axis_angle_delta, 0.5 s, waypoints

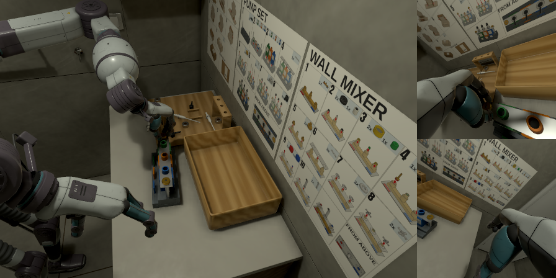R 614 -356 1209, 1 0 -100, 100 0 1, 119, tips 21 -14 152, 30 130 154, 6 130 154. L 690 122 1026, -2 0 -100, -70 -72 2, 18, tips 21 -39 153, 33 -77 154, 9 -78 154. Camera 764 -637 1711, 10 72 -69, 99 -11 2

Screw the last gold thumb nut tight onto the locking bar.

right position: -0.1 0.1 0.1; rotation: -0.99 -0.16 0.04 0.1; thumb: 0.0 0.0 0.0; index: 0.0 0.0 0.0; middle: 0.0 0.0 0.0
left position: 0.0 0.2 0.2; rotation: -0.02 -0.01 -1.00 59.7; gripper: 0.3; thumb: 0.1 -1.0 -0.3; index: -0.1 0.4 -0.1; middle: 0.0 0.4 -0.2
